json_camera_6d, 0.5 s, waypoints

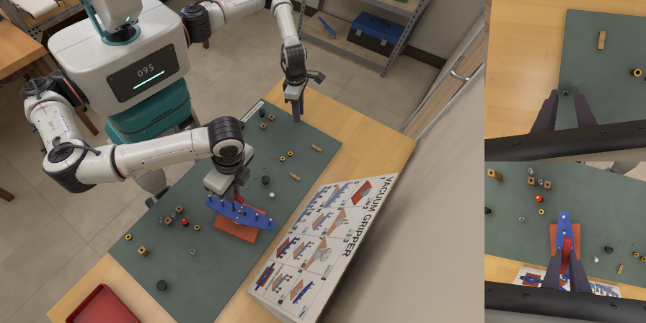R -26 89 730, 1 52 85, 55 -72 43, 15. L 216 -177 1052, 21 57 79, -39 79 -47, 30. Base. Camera 863, -2 -52 -86
{"right": {"position": [-0.026, 0.089, 0.730], "rotation": [-0.836, -0.463, 0.296, 0.549, -0.718, 0.427], "gripper": 0.015}, "left": {"position": [0.216, -0.177, 1.052], "rotation": [0.895, 0.214, -0.391, -0.394, 0.790, -0.470], "gripper": 0.030}, "base": [0.000, 0.000, 0.000]}

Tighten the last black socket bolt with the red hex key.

{"right": {"position": [0.006, 0.100, 0.723], "rotation": [-0.598, -0.683, 0.420, 0.801, -0.519, 0.298], "gripper": 0.000}, "left": {"position": [0.216, -0.177, 1.052], "rotation": [0.896, 0.217, -0.387, -0.394, 0.791, -0.468], "gripper": 0.030}, "base": [0.000, 0.000, 0.001]}
